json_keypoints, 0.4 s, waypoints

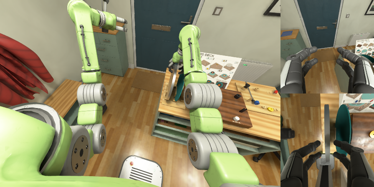R 703 -73 317, 17 0 -99, -1 -100 0, 34, tips 18 -25 147, 18 25 146, -18 25 146, -18 -25 146. L 722 302 549, 87 -20 -45, -22 -97 0, 52, tips 18 34 146, 18 -34 147, -18 -35 147, -18 35 147. Base. Head 15 54. Camera 106 20 809, 57 15 -81, 26 -97 0
{"right": {"points": [683.3, -72.3, 434.9, 703.7, -46.0, 316.5, 703.2, -99.7, 316.7], "thumb": [18.4, -24.9, 146.9], "index": [18.4, 24.8, 146.4], "middle": [-18.4, 24.7, 146.4], "ring": [-18.4, -24.8, 146.5]}, "left": {"points": [617.2, 326.0, 603.0, 713.4, 266.7, 548.7, 729.6, 337.3, 548.7], "thumb": [18.4, 34.0, 146.3], "index": [18.4, -34.4, 146.6], "middle": [-18.4, -34.6, 146.7], "ring": [-18.4, 34.6, 146.9]}, "base": [0.0, 0.0, 0.000], "head": [0.260, 0.942]}

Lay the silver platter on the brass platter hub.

{"right": {"points": [700.1, -74.4, 338.4, 721.3, -47.9, 220.1, 720.7, -101.9, 220.3], "index": [18.4, 25.1, 146.5], "middle": [-18.4, 25.0, 146.5], "ring": [-18.4, -25.1, 146.5]}, "left": {"points": [617.7, 326.1, 602.7, 713.9, 266.9, 548.4, 730.1, 337.4, 548.3], "thumb": [18.4, 34.7, 146.2], "index": [18.4, -34.2, 146.6], "middle": [-18.4, -34.2, 146.7], "ring": [-18.4, 34.8, 146.8]}, "base": [0.0, 0.1, 0.000]}
